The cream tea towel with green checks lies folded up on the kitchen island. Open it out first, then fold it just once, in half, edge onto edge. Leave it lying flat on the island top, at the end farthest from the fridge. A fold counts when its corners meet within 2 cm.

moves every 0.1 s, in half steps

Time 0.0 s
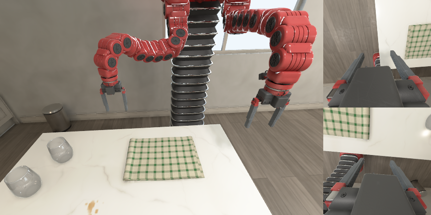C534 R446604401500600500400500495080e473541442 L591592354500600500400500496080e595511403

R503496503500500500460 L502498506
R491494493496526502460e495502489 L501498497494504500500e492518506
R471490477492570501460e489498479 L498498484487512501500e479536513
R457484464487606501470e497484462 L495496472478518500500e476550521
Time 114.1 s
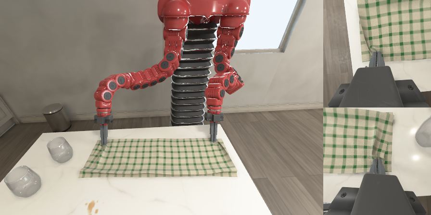C534 R427641380497587450400500506002e461588453 L565642382500590456400500500002e602593442

R496500502 L507502501
R493498503 L512502502
R488498503 L516502502
R488498503 L516500502
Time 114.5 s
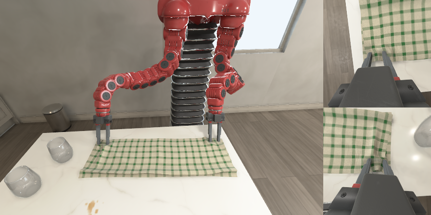C534 R426641380497587450400500506038e460587452 L567642382500590456400500500037e603593442

R486498502 L516500502
R486500504 L518502501
R486500504 L519502503
R488502503 L519504503
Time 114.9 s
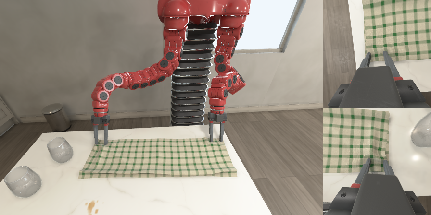C534 R423641380497587450400500506038e459586451 L569642382500590456400500500038e606593443

hold
hold
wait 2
R499492503500500500505 L505494502501500497505
R499482503 L505484502e501482493
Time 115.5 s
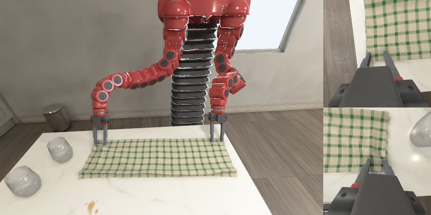C534 R423641380497587450400500506038e459586450 L570642382500590456400500500038e606593443

R501472502 L504474500e502474490
R503462501 L503464501e504468490
R503444503 L502446504e500464485
R501432502 L502432504500498500500
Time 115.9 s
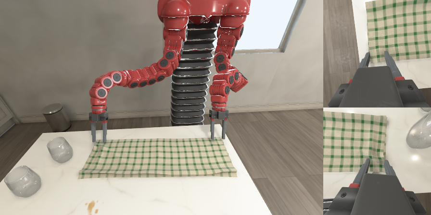C534 R422636380497587450400500506043e458583451 L571636382501590457400501500043e607588441

R503444501 L501446502
L503472501
hold
hold
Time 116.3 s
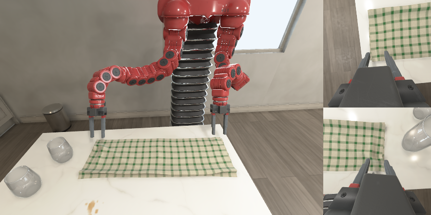C534 R422629380497587450400500506043e457579450 L570629382501590457400501499043e607584439

R502498504500502500500
hold
hold
R506466508497512499527 L508468499489510500527
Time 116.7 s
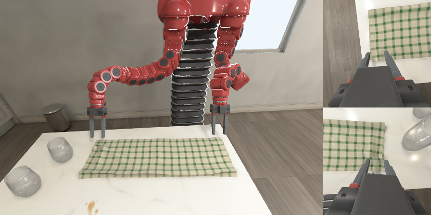C534 R422629380496587450400500507043e458579451 L570629382501590457400501499043e607584439

R512436514494522500500 L515438494481518501500
R518414518492530501500 L520416490475524502500
R524412520492530501500e499480539 L521414489474524504500
R524414520492532501500e499476533 L519412488472526505500
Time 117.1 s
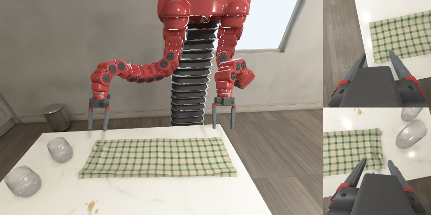C534 R425617383488585448403500523070e458576458 L573617381494584446401501511070e615580441

R519414520492532501500e498474527 L519414488473526507500e568470513
R517414519492532501500 L519412488473526507500
R518418518492530501500 L521418489474524506500
R514442514494522502500 L515442494483516505500
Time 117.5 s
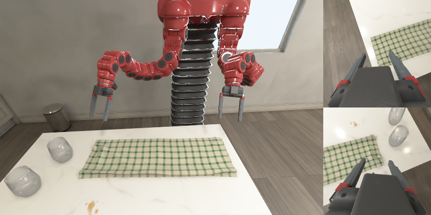C534 R427604385478582447408500539070e458571463 L576604378484575435403500524070e627575443

R506468508 L508470499
R502488504 L503490501
hold
hold
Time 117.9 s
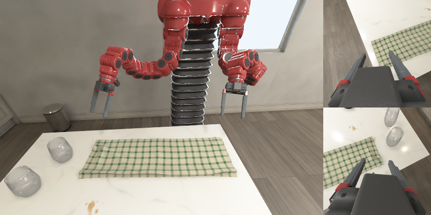C534 R428599386473581448411500546070e458569463 L577599377480571432404500529070e629575443

hold
hold
hold
hold
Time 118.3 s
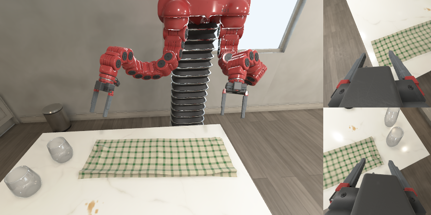C534 R428599387473581448411500546070e458569463 L577599378479571432404500529070e629575444

hold
hold
hold
hold
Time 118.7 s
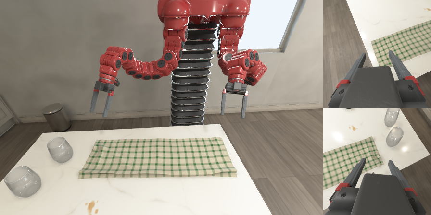C534 R428599386473581448411500546070e458569463 L577599378479571432404500529070e629575444

hold
hold
hold
hold
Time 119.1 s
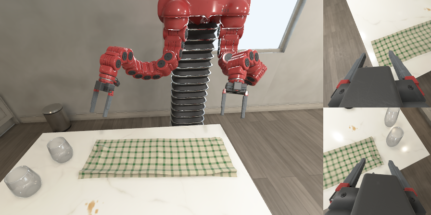C534 R428599387473581448411500546070e458569463 L577599378479571432404500529070e629575444

done
